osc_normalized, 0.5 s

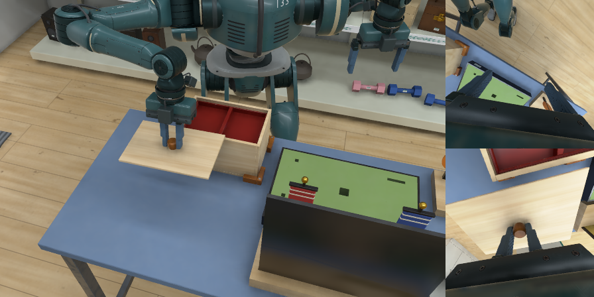R 449 -247 947, 23 -7 -97, 32 95 1, 25. L 280 291 1022, 0 0 -100, 0 100 0, 110. Base. Camera 1142 -146 1666, -68 2 -74, 5 100 -2

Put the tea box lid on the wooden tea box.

[-0.481, 0.548, 0.198, 0.011, -0.019, -0.018, 1.00, 0.000, 0.000, 0.000, 0.000, 0.000, 0.000, -1.00, 0.000, 0.000, 0.000]
